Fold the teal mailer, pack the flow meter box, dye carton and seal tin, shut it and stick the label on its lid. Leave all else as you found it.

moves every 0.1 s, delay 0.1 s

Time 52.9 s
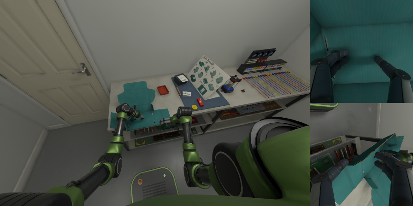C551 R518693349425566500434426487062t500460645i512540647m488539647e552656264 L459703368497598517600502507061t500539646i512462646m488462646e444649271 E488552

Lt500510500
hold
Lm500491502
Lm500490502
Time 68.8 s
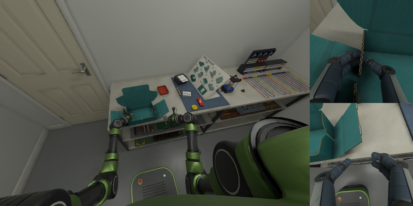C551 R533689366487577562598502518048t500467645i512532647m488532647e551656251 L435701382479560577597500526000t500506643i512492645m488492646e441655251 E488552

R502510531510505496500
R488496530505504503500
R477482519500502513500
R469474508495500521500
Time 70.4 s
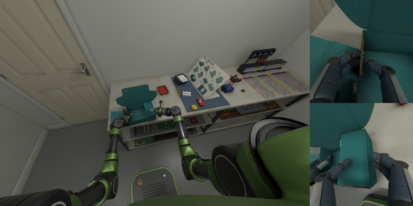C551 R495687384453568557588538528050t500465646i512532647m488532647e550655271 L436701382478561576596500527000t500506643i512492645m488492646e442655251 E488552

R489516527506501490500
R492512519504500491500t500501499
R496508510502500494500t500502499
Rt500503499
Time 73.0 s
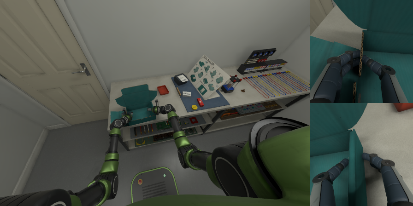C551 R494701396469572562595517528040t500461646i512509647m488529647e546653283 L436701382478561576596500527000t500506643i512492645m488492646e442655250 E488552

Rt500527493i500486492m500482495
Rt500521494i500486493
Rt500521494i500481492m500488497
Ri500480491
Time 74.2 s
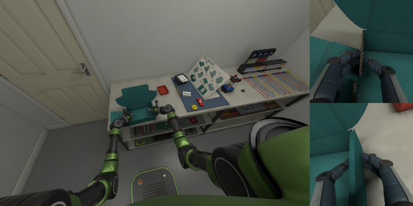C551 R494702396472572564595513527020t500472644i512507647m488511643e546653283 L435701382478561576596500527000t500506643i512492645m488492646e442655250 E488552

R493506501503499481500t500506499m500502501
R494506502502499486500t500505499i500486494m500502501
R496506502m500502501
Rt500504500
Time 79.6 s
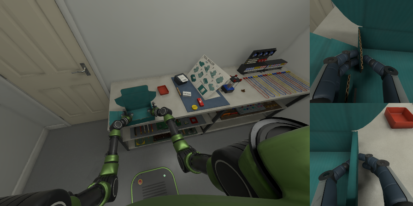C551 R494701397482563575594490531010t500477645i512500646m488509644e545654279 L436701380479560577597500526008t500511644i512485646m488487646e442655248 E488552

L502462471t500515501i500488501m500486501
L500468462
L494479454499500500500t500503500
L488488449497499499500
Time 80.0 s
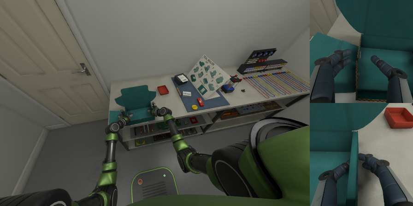C551 R494702397483563576595489530010t500477645i512500646m488509644e545654279 L437687369480559578597500525046t500532645i512469647m488469647e444656237 E488552

L477498449493499498500t500501500
L468504450488498497500
R499509499 L461509453485498497500
L457512455483497497500
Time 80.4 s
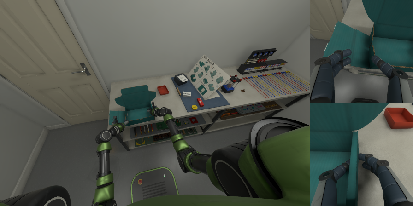C551 R494702397483563576595489530010t500477645i512500646m488509644e546654279 L429686350480567572596500527047t500533645i512469647m488468647e447656224 E488552

L458515459485495501500
L462518466488493506500
L470522482495490514500
L478522498502489518500
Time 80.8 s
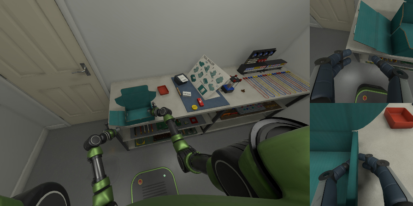C551 R494702397483563576595489530010t500477645i512500646m488509644e546654279 L415692336475577559594507532048t500533645i512469647m488468647e451655222 E488552

L484516515507493514500
L489506526508497505500
L497492529508500493500
L506480526508501484500
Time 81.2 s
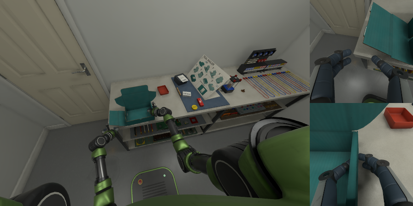C551 R494702397483563576595489530010t500477645i512500646m488509644e545654279 L409696341460568561590516540048t500533645i512469647m488468647e450655220 E488552

L517471520507502477500
L527467516507503473500
L536470514506505471500
L541477515506506472500
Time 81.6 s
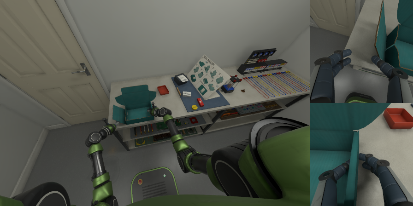C551 R494702397484562576595489529010t500477644i512500646m488509644e546654279 L416687348482571568591487538047t500533645i512469647m488468647e448656226 E488552

L543486516505508475500
L544494517503509478500
L541501519502510486500
L536506521500509493500t500502501
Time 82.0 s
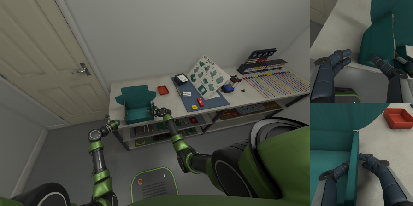C551 R494702397484562577595489529010t500477644i512500646m488509644e546654279 L432682354509569572586458528046t500531645i512469647m488468647e446656230 E488552

L528511526500507500500
L520513531501505505500t500506501
L510514536502502508500
L503514538503500509500
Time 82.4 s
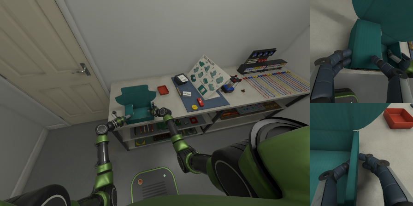C551 R494702398484562576595489529010t500477644i512500646m488509644e546654279 L441685364515568572588458521049t500533646i512469647m488466647e443656237 E488552

L499516539502499510500m500504500
L498517537501499511500t500497500i500502500m500504500
Rt500505498 L498516529500499511500t500492498i500507499m500508499
L498513520500500509500t500486497i500511498m500512498
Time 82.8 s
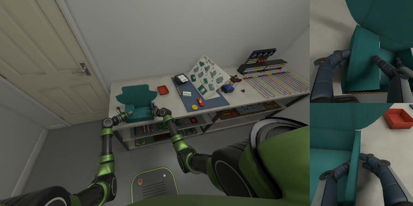C551 R495702398485562577595488528010t500479644i512503647m488509644e546654278 L440690377506568573593469521053t500535646i512467647m488461647e441655248 E488552

L499508510500500506500t500485496i500513497m500514498
L500505505t500492498i500509498m500510499
Rt500504499 Lt500501501i500505500m500506500
L502502501t500505501i500503500m500503500
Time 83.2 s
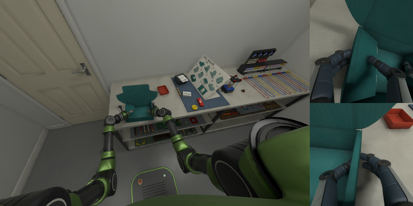C551 R495702398486562577595488527010t500479644i512504647m488509644e546654278 L439692381501568573595476522038t500524643i512471645m488466646e441654252 E488552

Ri500488495 Lt500506502i500501501m500502501
Lt500505501i500501500m500501500
Lt500504501i500501500
Li500501500m500502500
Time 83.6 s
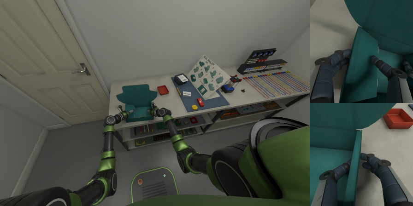C551 R495702398486562577595488527010t500479644i512504647m488509644e546654278 L439692381501568573595476522046t500530645i512469646m488464646e440654252 E488552

Lt500502500i500501500m500502500
L500502500t500500501i500502500
Ri500487495 L498505506498502503500t500493499i500508499m500508500
L495508514496505508500t500484496i500514497m500515498
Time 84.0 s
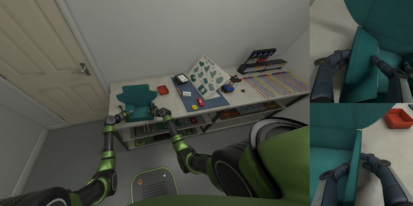C551 R494702398486562577595488527010t500479644i512504647m488509644e546654278 L439693381501568573595476521048t500531645i512468646m488463646e440654252 E488552

L493512520495507513500t500478492i500519495m500520496
Rt500503500i500487494 L492514521494507516500t500483494
L494516516494505515500t500485495i500520495m500518496
Ri500485493 L495516509495503513500t500490498i500519496m500516497
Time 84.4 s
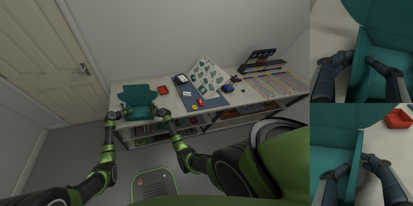C551 R495702398487562577596487526010t500480644i512506648m488509644e546654278 L437696387495572569599492515021t500515640i512478644m488476644e439652260 E488552

Rt500501500 L497514504497501509500t500492499i500517496m500513498
L496514502t500490498i500515497m500512498
Ri500484493 L495515502498500499500t500490497
L494516503499500496500
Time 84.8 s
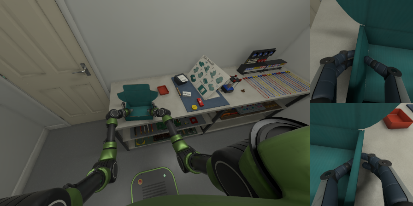C551 R494702399488562578596487525010t500480644i512506648m488509644e545654279 L435698389489573567599502514015t500513640i512481644m488480644e439651265 E488552

L493516503499500494500
L493516502499500492500
Ri500483493 L493515502500500491500
L492515502501500490500
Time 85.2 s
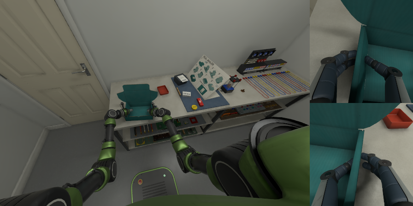C551 R494702399488562578596487525010t500480644i512506648m488509644e544654280 L434698389495573568599494514015t500514640i512483644m488481644e437651265 E488552

Ri500483492 L492514502502499489500
L493514502502499489500
L493514502502499492500
L494513502501499495500
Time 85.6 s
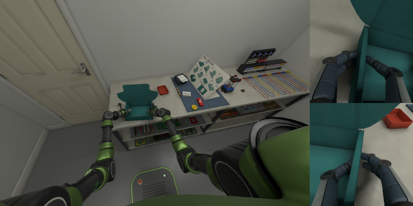C551 R494702399488562578596487525010t500480644i512505648m488509644e544654279 L434698389505570571597481513015t500516641i512486644m488482644e436651265 E488552

hold
hold
Rt500501500
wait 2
L496514505498500505500t500487496i500507498m500507498
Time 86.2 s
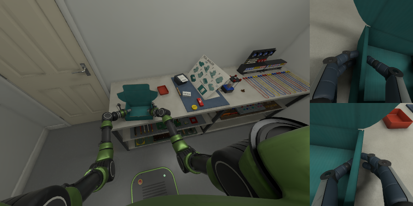C551 R494702399488562578596487525010t500480645i512505648m488509644e545654279 L434698389507569572597477512015t500517641i512487643m488482644e435651265 E488552

L498515506496501510500t500490498i500505499m500505499
L499516509495501516500t500492499i500503500m500503500
L501517510495502519500t500493499i500502500m500501500
L501515510495502520500t500493499i500502500m500501501
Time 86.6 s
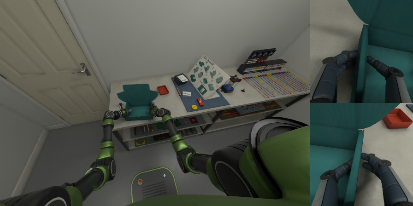C551 R494702398488562578596487525010t500480645i512506648m488509644e545654279 L434700390499572570599490511019t500519643i512485645m488482644e436651266 E488552

L501512508495503519500t500493499m500501500
L500510506496502514500t500494499m500501500
L499508504498501508500
Lt500495499i500507498
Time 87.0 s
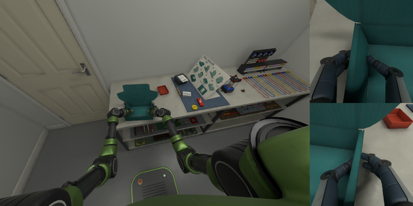C551 R494702398488562578596487525010t500480645i512506648m488509644e545654279 L435702392487574567599510508022t500519643i512479646m488480645e438650269 E488552

Lm500502500
Lt500496500
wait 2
L496505501499500499500t500490498i500512497m500507498
L496504501500500497500t500483494i500518494m500512496
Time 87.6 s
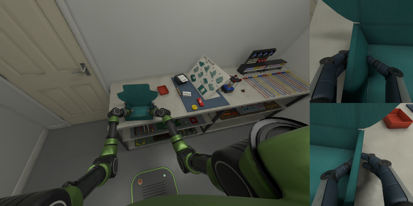C551 R494702398488562578596487525010t500480645i512506648m488509644e545654278 L435702392486573567599511508023t500519643i512478646m488479645e439650269 E488552

L496502501500500494500m500512496
L497501501500500492500t500483493i500519494m500513496
L496500501500500491500
L496499501500500491500
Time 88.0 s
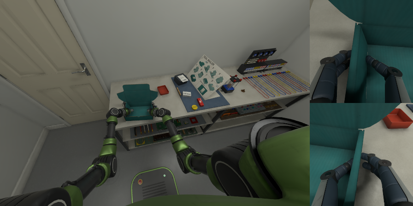C551 R494702398488562578596487525010t500480645i512506648m488509644e545654278 L435702392492574567600503508019t500517643i512480645m488481645e438649269 E488552

L496499501501500491500i500516495
L497499500501500491500t500484494i500516495m500512496
L497499500502500491500m500512496
L498499500503500490500t500486494m500512496
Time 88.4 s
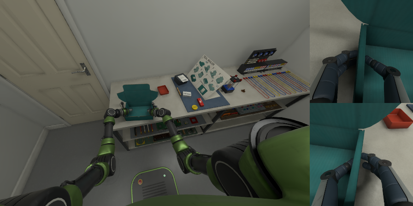C551 R495702397488562578596487525010t500480645i512506648m488509644e546654278 L434702391500574567599492508010t500512642i512486644m488484644e436649269 E488552

L498499500503500489500t500487494i500514496m500513496
L498499500503500490500t500488495i500513496m500513496
L499499500502500493500i500513496
L500499500502500496500i500512496
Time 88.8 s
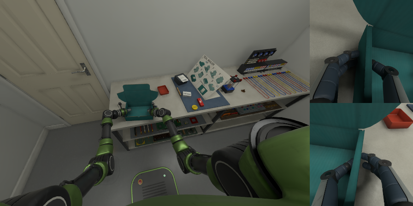C551 R495702397488562578596487525010t500480645i512506648m488509644e546654278 L433701391509571570598480508005t500509642i512489644m488486644e435649270 E488552

Lt500487494
Lt500487493i500511496
L500499501500500499500
hold
hold
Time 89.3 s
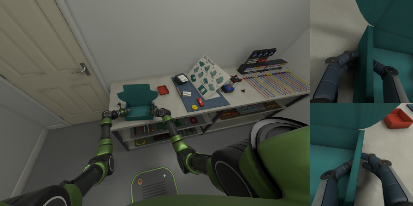C551 R495702397488562578596487525010t500480645i512506648m488509644e546654278 L433701391510570570597478508005t500509642i512489645m488486644e434649270 E488552

L501499500503500508500t500489494i500509497m500510497
L502499500506499517500t500491496i500507498m500507498
L503499500509499525500t500494497i500505498
L502500500510499528500t500495498i500505499m500505499
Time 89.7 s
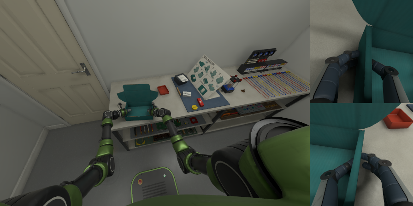C551 R495702397488562578596487525010t500480645i512506648m488509644e546654277 L433701391507570571598483507005t500509642i512489645m488486644e435649268 E488552

L502503500508500522500t500496498m500504499
L502509500t500495498m500502500
L502514500t500494498
L502517499503498503500t500495499i500507497
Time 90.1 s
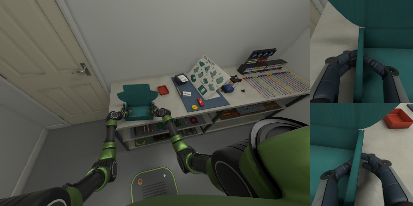C551 R495702398488562578596487526010t500480645i512506648m488509644e545654278 L433701392489563576599511506006t500511642i512487646m488489644e438651265 E488552

L501518499
L501518500i500507498m500501500
hold
L502516500t500496499
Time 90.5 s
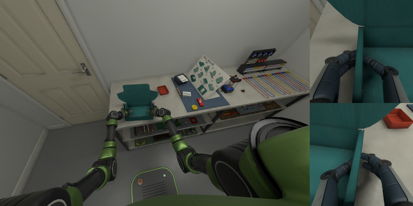C551 R494702399488562578596487526010t500480645i512506648m488509644e545654279 L433701393488565575599512506006t500511643i512488646m488488644e438651267 E488552

R499506497 L502510500
R499504497 L502504500t500495499
R499501496 L502502500
R499499496
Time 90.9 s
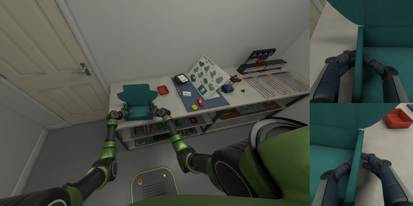C551 R494702398488562577596487526010t500480645i512506648m488509644e545654279 L433701392488565575599512506006t500511643i512487646m488488644e438651266 E488552

R499498496
L501502499
hold
hold
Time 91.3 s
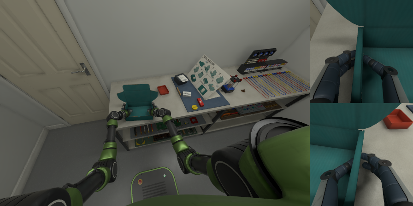C551 R495702397488562578596486526011t500480645i512506648m488509644e546654277 L433701391487564576599512507006t500510643i512487646m488488645e439651264 E488552

hold
B500498501
B500493503
B499485506
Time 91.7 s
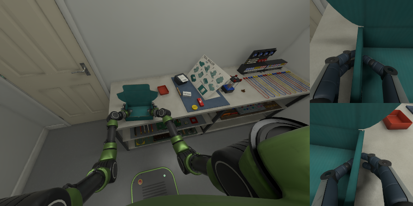C551 R495701397488561578596486526011t500480645i512506648m488509644e546654277 L434701391487563576599512507006t500510643i512487647m488488645e439651263 E488552

B499477509
Li500509497m500503500 B499469512
Lm500503499 B499462515
Lm500504499 B498455517
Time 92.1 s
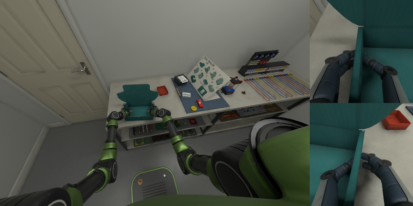C551 R495702397488561578596486525011t500480645i512506648m488509644e547654277 L434701392486563576599512507006t500509643i512486647m488487645e440651263 E488552

B498449520
L501503499 B498444522
B498440524
B498436526
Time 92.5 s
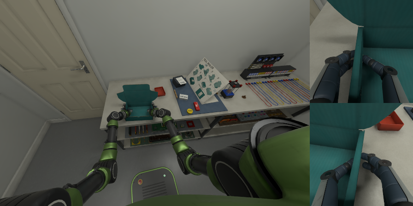C551 R495702397488561578596486525011t500480645i512506648m488509644e546654277 L434701392486563577599513508006t500509643i512486647m488487645e440651263 E488552

B498433527
B498430528
B498428528
B499428529
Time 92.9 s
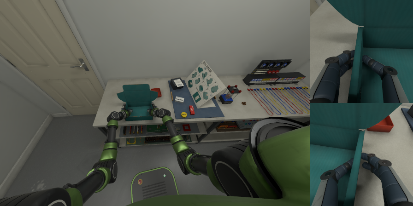C551 R495702397488562578596486525011t500480645i512506648m488509644e549654278 L434701392486563577599513508006t500509643i512486647m488487645e443651263 E488552

Lt500497499 B499428529
B498429528
B498432527
B498435526
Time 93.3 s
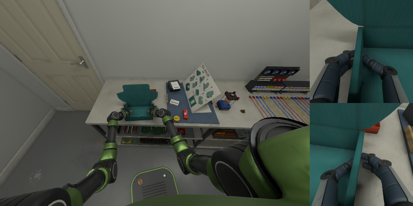C551 R494702397488562578596486525011t500480645i512506648m488509644e546654276 L433701392486563577599513508006t500509643i512486647m488487645e439651263 E488552

B498438525
B498443523
B499448521
B499454518
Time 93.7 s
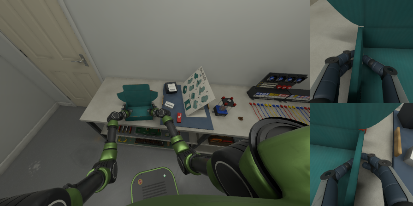C551 R494702397488562578596486525011t500480645i512506648m488509644e548654277 L433701392485563577599513508006t500509643i512486647m488487645e441651263 E488552

B498460516
Li500510497 B498468513
B499475510
Li500510496 B500482507
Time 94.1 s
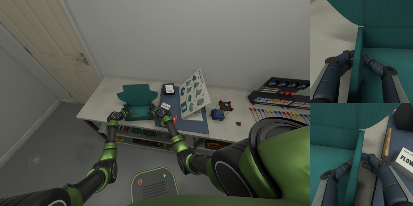C551 R494702396488562578596486525011t500480645i512506648m488509644e545654276 L433701391485563576599513508006t500509643i512486647m488487645e438651263 E488552

B500490504
hold
hold
R499498499500500500500i500486494 L499499499500500500500t500498499i500508497m500503499
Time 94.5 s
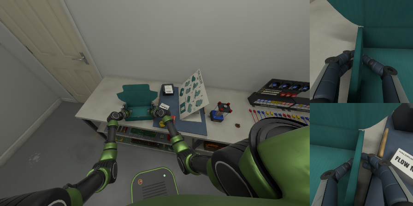C551 R494702396488562578596486525011t500480645i512506648m488509644e545654276 L433701391485563577599513508006t500509643i512486647m488487645e438651263 E488552

R499498499t500501500i500494498 L500498499t500499500i500503499m500501500
R500496499t500499500i500501500m500501500 L500496499t500501500i500499500m500499500
R500493497t500498500i500502500m500502500 L501494497t500502500i500498500m500498500
R501485493t500496500i500503499m500504500 L501485493t500503500i500497500m500497500
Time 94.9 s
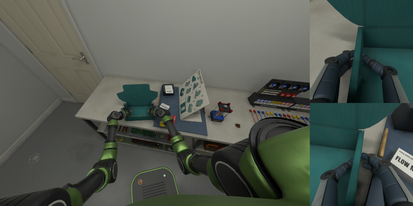C551 R495701396489562578596486524012t500479645i512507649m488509644e546654276 L434701391485564576599513508007t500510644i512485647m488487645e439651263 E488552

R501475488t500496500i500503499m500505500 L501475488t500504500i500496500m500496500
R502463484t500489500i500513498m500513502 L501462485t500512501i500490499m500490500
R502456481501498498500t500481501i500521499m500522503 L501456483501501502500t500512502i500492500m500492501
R500456482505492493500t500475500i500527499m500527502 L496455489504505509500i500495500m500494501
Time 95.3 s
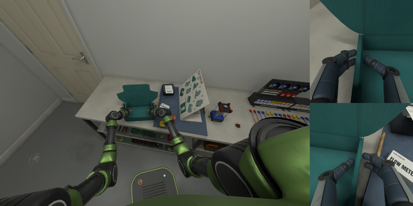C551 R495694393488562578596486525023t500473645i512512648m488515644e547655272 L434693388485563576599513508018t500516644i512480647m488482646e440653259 E488552

R497463483510484487500t500477500i500530500m500527501 L489461496507511519500t500505501
R493471486516474479500t500487499i500522499 L481468505510518530500
R490478487520467473500t500497500 L476474510512524539500m500499500
R489481489523462470500t500502500 L476479511512528543500
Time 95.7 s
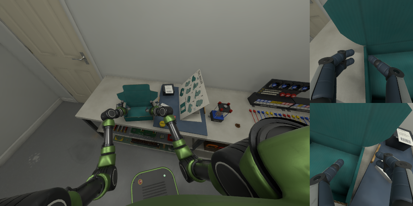C551 R494680387483555582587470539081t500447645i512544647m488545647e548655268 L431678386483554582595532498033t500525646i512475647m488476646e440653256 E488552

R489483489523460469500t500503500 L478482509510531545500
R491485489523459469500m500501500 L482486505508533545500
R493487489522459469500 L485489502505534545500
R497491490521458468500 L486494497502535543500
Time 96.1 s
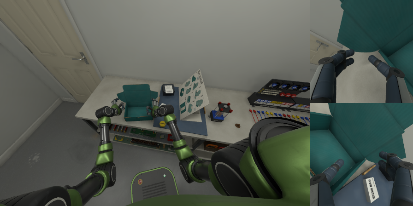C551 R489673383461542582544430557083t500449645i512549646m488549647e548655268 L423671390492535593559577476033t500526646i512475647m488475646e438652259 E488552

R500494491519458468500 L487498493499537542500
R504498493517458467500 L485503487496538541500
R508502495516457467500 L485507483493539540500
R514506497514457466500 L482510477490537537500
